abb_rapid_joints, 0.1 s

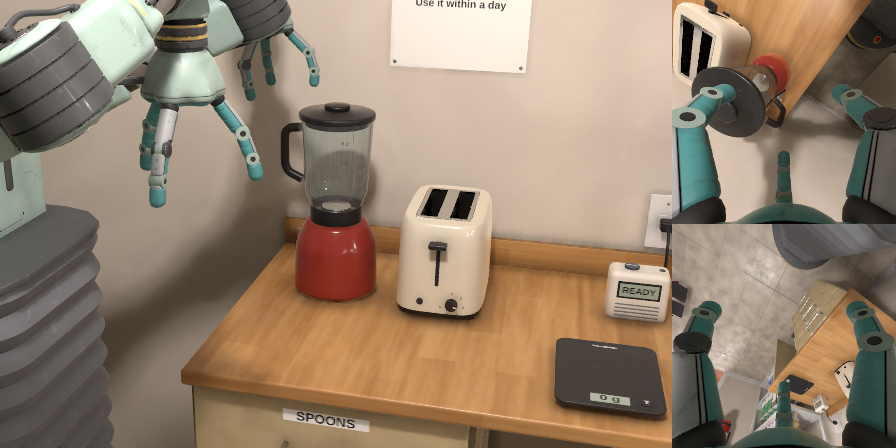R joints 114 12 -76 100 -110 130 137, 383 5 441, 0 0 -100, 0 100 0, 142, tips 0 -82 147, 71 41 147, -71 41 147. L joints 116 13 71 95 29 127 82, 310 595 432, 17 4 -98, -49 -86 -12, 117, tips 0 66 147, 58 -34 147, -58 -34 147. Torso joints 421. Camera 792 -920 753, -22 91 -35, 97 24 1
T_ROB_R: MoveAbsJ [113.9,12.1,-75.8,99.8,-110.2,130.4,136.6], vmax, fine, tool0;
T_ROB_R: g_MoveTo 142.1;
T_ROB_R: Set_thumb [0.0,-81.8,146.7];
T_ROB_R: Set_index [70.7,40.8,146.7];
T_ROB_R: Set_middle [-70.7,40.8,146.7];
T_ROB_L: MoveAbsJ [115.6,12.9,70.6,94.9,28.5,127.3,82.3], vmax, fine, tool0;
T_ROB_L: g_MoveTo 117.4;
T_ROB_L: Set_thumb [0.0,66.4,147.2];
T_ROB_L: Set_index [58.0,-33.6,146.6];
T_ROB_L: Set_middle [-57.5,-33.6,146.9];
Set_torso [421.2];

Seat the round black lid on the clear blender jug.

Stop;
